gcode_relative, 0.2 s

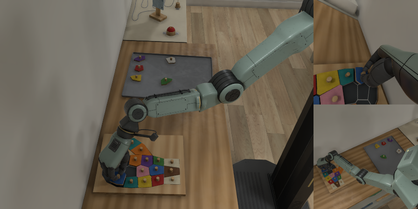R 754 333 52, 1 2 -100, 62 79 3, 1, tips 19 41 148, 21 70 150, 8 52 85, -13 49 76. Base. Camera 586 976 1046, 3 -72 -70, -100 -5 1

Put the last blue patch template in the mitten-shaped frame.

G91 G1 X0.1 Y0.4 Z-0.8 A0.0 B0.0 C0.0 S0.0
